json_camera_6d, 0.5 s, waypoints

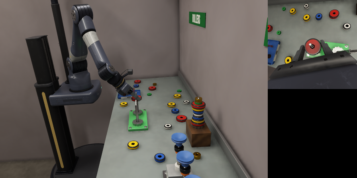R 13 42 1166, 67 57 48, 37 30 -88, 57. Base. Camera 580, -9 -93 -36
{"arm": {"position": [0.013, 0.042, 1.166], "rotation": [0.647, -0.762, 0.010, 0.370, 0.302, -0.879], "gripper": 0.057}, "base": [0.000, 0.000, 0.000]}

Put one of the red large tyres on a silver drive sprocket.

{"arm": {"position": [0.020, 0.110, 1.191], "rotation": [0.656, -0.754, 0.006, 0.357, 0.304, -0.883], "gripper": 0.052}, "base": [0.000, 0.000, 0.000]}
